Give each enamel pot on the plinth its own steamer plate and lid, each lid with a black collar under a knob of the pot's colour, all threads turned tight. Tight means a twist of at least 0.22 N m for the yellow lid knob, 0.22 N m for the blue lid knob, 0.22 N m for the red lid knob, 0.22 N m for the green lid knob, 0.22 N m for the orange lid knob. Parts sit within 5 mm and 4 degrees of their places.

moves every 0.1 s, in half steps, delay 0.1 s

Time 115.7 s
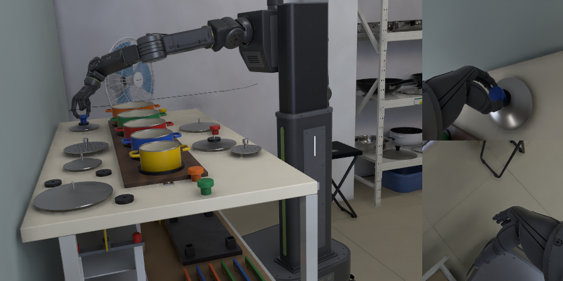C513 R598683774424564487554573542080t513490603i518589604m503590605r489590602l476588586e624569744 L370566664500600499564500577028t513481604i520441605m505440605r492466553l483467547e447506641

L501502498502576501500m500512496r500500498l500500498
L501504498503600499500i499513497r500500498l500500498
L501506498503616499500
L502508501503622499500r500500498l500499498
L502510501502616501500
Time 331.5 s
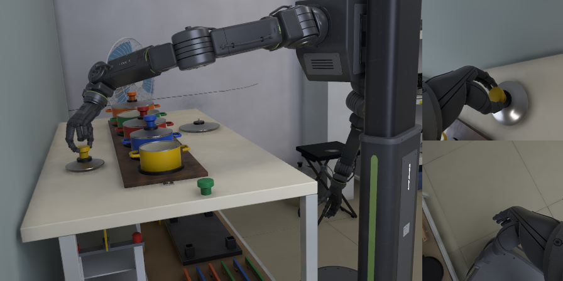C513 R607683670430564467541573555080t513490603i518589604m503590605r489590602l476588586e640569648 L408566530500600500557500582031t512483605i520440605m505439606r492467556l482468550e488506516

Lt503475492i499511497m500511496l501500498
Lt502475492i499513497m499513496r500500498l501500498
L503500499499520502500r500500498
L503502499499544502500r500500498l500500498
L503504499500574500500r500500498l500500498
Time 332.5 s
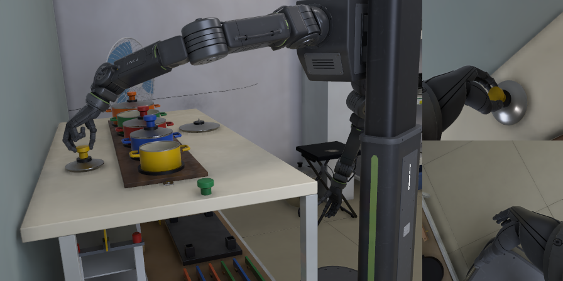C513 R607683670430563467540573555080t513490603i518589604m503590605r489590602l476588586e639569648 L408566530501600499598500520027t513481604i520441605m504440605r492467549l482467544e495502503

L501510503502616501500t501479494m501511497
L501508503501614503500t502477493i498512497m500513496r500499499l500499499
L499506502501606503500t503476492
L501504503503594503500t503478493m500512496
L501502503504572501500t501490498i500505499m500505499
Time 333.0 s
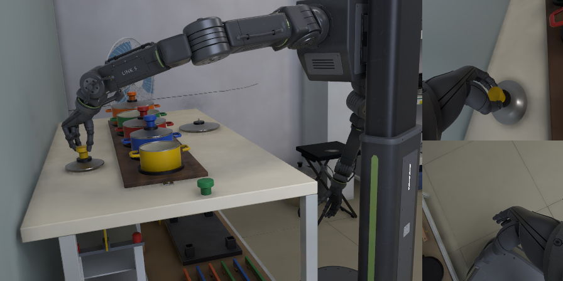C513 R607683670430563467540573555080t513490603i518589604m503590605r489590602l476588586e639569648 L408566530501600498583498444028t512481604i520441605m505440605r492465548l482465543e496502502

L502498501504544501500t499500500i501500500m500499500r500501501l500501501
L502498501502504501500t499500500i500499500m500498500
L503498499500466500500t499501500i500498500m500497500
L503498497498432499500t499501500i499497500m500497500
L503498497500408500500t500503500i500496500m500496500
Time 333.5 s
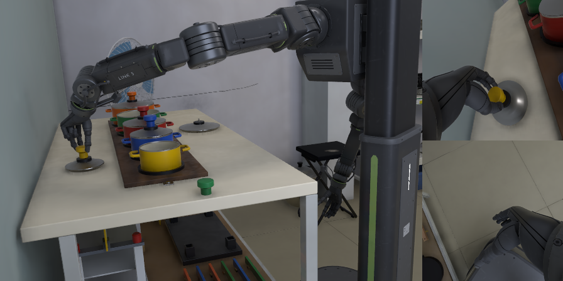C513 R607683670430564467541573555080t513490603i518589604m503590605r489590602l476588586e640569648 L408567530501600499579499439033t511484604i520439605m505437605r492466549l482466544e495503503

L502496501501394503500t501505500i500494500m500495500r500500502l500500502
L501496503501388503500t501504500i500496500r500499504
L499494502501382504500m501499500
L496492499500380506500r500500503l501501504
L497492497500378506500r500501503e469514540
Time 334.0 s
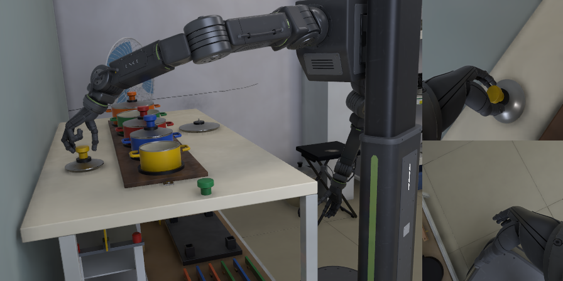C513 R607683670430564467541573555080t513490603i518589604m503590605r489590602l476588586e640569648 L408567530502600500599498513042t512488604i520433605m505433605r492465553l482467546e497501501

L499494497498378506500t500499500r500501503e462518559
L501494498499386504500t500495500i500505500m500505500l500500502
L504494499497400501500m500509500
L506496500497426501500t500495500i500505500m500504500
Lt500496500i500505500m500504500
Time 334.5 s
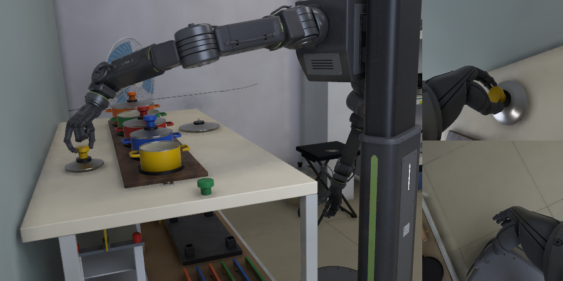C513 R607683670430564467541573555080t513490603i518589604m503590605r489590602l476588586e640569649 L408566529499600501567500575033t512484604i520438605m506439605r492466555l482467550e491504511

Lt500501500i500505500m500499500
Lt501495499i500502499m500503499
Lt502485497i499505499m499507498r500500498l500500498
Lt503477494i499508498m499510497l501500498
Lt502479494i499509498r500500497
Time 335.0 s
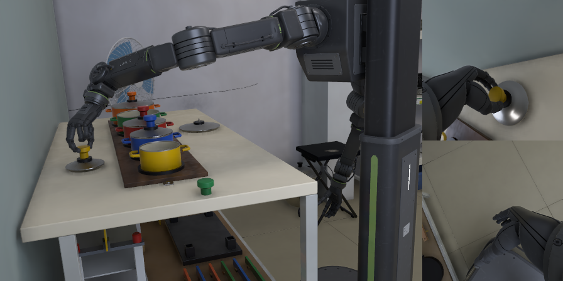C513 R607683670430564467541573555080t513490603i518589604m503590605r489590602l476588586e640569649 L408566529499600500557501582029t513481604i520440605m505440605r492466554l482467549e489505515

Lt502479494i499512497m500512497l501500498
L502498501t502479494r500500498
L502498501501514498500t502478493i498512497m500512496r500500498l500500498
L500500500501538498500r500500498l500500498
L500502500501568498500t502477493i498512497m500512496r500500498
L501504498501592498500t501476493r500500498l500500498
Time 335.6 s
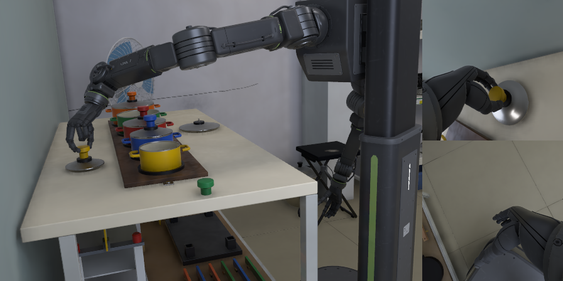C513 R607683670430564467541573555080t513490603i518589604m503590605r489590602l476588586e640569649 L408566530500600500563500578028t513481604i520441605m505441605r492467551l483467546e489505514

L503504499503608499500t501476492r499500498l500499498
L502506501502616501500
L502508501502618501500
L501510503502618501500t500476493r500499499l500499499
L501510503502616501500
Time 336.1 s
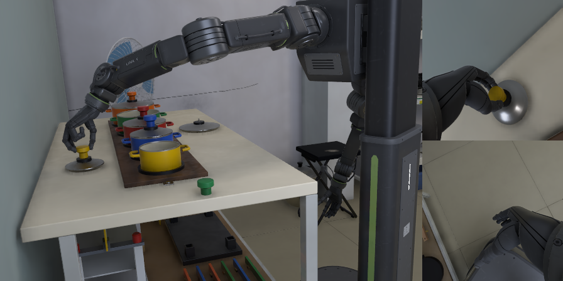C513 R607683670430563467540573555080t513490603i518589604m503590605r489590602l476588586e640568648 L408566530501600500599499515028t513481604i520441605m505441605r491467549l482466544e496501502

L501508503502614501500
L499506502501608503500
L499506502501598503500
L502502501503576503500t501488497i499506499m500506498
L504498501504550501500t500499500i500499500m500499500
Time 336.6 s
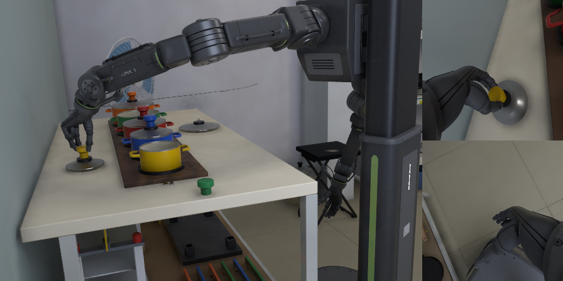C513 R607683670430563467540573555080t513490603i518589604m503590605r489590602l476588586e640569648 L408566530501600499580499441028t512482604i520441605m506441605r492466548l482466543e495503504

L504498499502512501500t499500500i500498500
L504498499500474500500t499501500i500498500m500498500
L505498498498438499500t500501500i500498500m500498500
L505498498498412499500t500502500i500497500m500497500
L503496499500396500500t501506500i500494500m500494500r500500503l500500502
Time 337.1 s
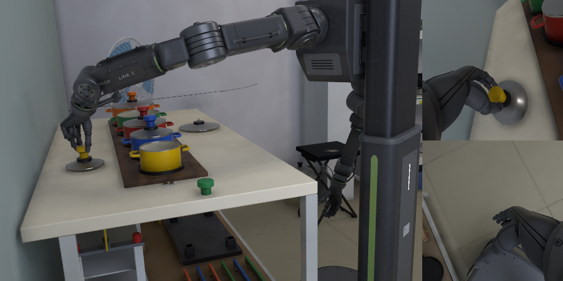C513 R607683670430564467541573555080t513490603i518589604m503590605r489590602l476588586e640569649 L408566530501600499578499437033t511484604i520439605m506438605r492466548l482466543e495503503

L501496503501388503500t501504500r500501503l500501503
L499494502501384504500i500498500m500497500l500501505
L498494499500380506500r500500504
L497492497498378506500l500501503e472512539
L499494497499378504500l501501502
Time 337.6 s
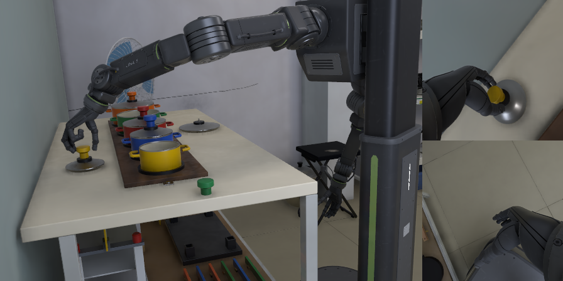C513 R607683670430564467541573555080t513490603i518589604m503590605r489590602l476588586e640569649 L409567530502600500599498510043t513488604i520434605m506433605r492467551l482467547e497501501

L501494498497384503500t500495500i500505500m500504500r500500503l501500502
L503496499497396501500m500510500r500500502
L506496500497420501500t500495500i500505500m500507500
L506496500498452499500t500496500i500504500m500504500
Lt500501500i500504500m500499500
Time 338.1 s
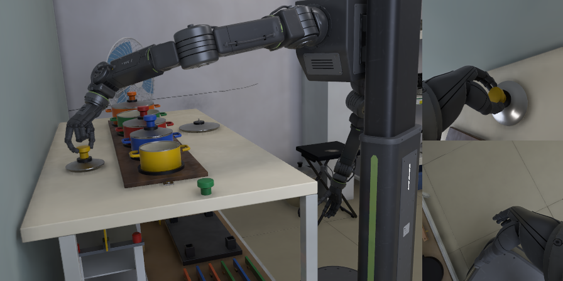C513 R607683670430564467541573555080t513490603i518589604m503590605r489590602l476588586e639569648 L408566530500600501564499577033t513485605i520439605m506440605r492466555l483467550e490505513

Lt501492499m500504499r500500499l500500499
Lt501482496i499506499m499509498r500500498l500500498
Lt502478494i499508498m499510497r500500497
Ll500500498
L502498501500502500500t502478494i499512497m500513496r500500498l500500498
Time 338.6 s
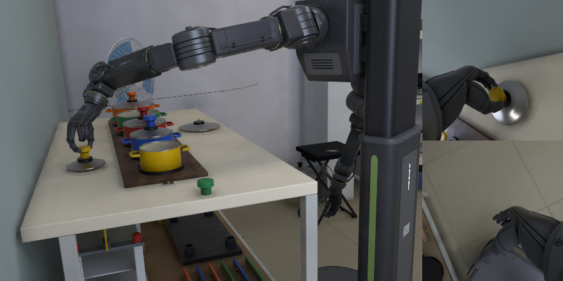C513 R607683670430564467541573555080t513490603i518589604m503590605r489590602l476588586e640569648 L408566530501600500557499582028t513481604i520441605m505440605r492466553l482467548e489506515

L503500499499522502500r500500498
L503502499499546502500r500500498l501500498
L503504499500576500500t501477493r500500498
L500504500500598500500t500476493r500500498l500499498
L500506500500612500500r500500498l500500498
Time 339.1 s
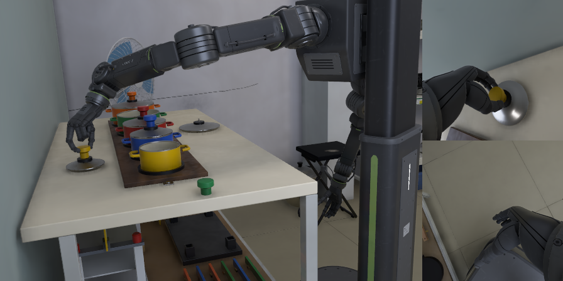C513 R607683670430563467541573555080t513490603i518589604m503590605r489590602l476588586e639569648 L408566530500600500573500569028t514482604i520442605m505441605r492467551l483467546e491504510

L502508501500616500500t500477493r500499498l500500498
L502510501501618498500t500478493i498510497m500511496l500499498
L504512501501618498500l500499499
L502510501502616501500t500479494r499499499
L502508501501614503500t501477493i499513497m500514496l500499500
